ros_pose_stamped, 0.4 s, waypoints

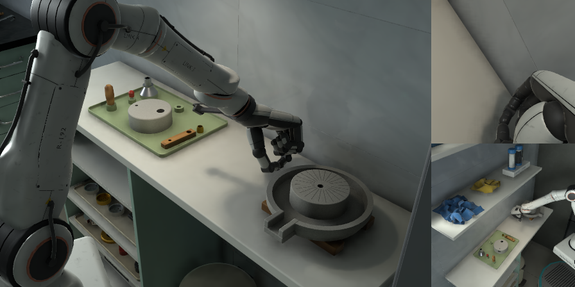R 656 197 14, 13 -40 -91, 95 31 0, 0, tips 25 56 153, 27 74 156, 9 62 95, -14 59 84, -30 58 76. Camera 92 -652 728, 35 77 -53, 91 -42 0
pose: {position: {x: 0.6557, y: 0.1972, z: 0.0135}, orientation: {x: 0.575, y: 0.790, z: -0.124, w: 0.173}}
gripper: {position: 0.0000}
thumb: {thumb_x: 0.0248, thumb_y: 0.0561, thumb_z: 0.1534}
index: {index_x: 0.0267, index_y: 0.0745, index_z: 0.1556}
middle: {middle_x: 0.0093, middle_y: 0.0624, middle_z: 0.0948}
ring: {ring_x: -0.0139, ring_y: 0.0591, ring_z: 0.0844}
little: {little_x: -0.0305, little_y: 0.0577, little_z: 0.0763}

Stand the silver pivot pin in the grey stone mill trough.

pose: {position: {x: 0.6587, y: 0.1907, z: 0.0165}, orientation: {x: 0.575, y: 0.790, z: -0.121, w: 0.175}}
gripper: {position: 0.0001}
thumb: {thumb_x: 0.0246, thumb_y: 0.0522, thumb_z: 0.1548}
index: {index_x: 0.0256, index_y: 0.0804, index_z: 0.1567}
middle: {middle_x: 0.0094, middle_y: 0.0620, middle_z: 0.1002}
ring: {ring_x: -0.0144, ring_y: 0.0595, ring_z: 0.0870}
little: {little_x: -0.0305, little_y: 0.0580, little_z: 0.0794}
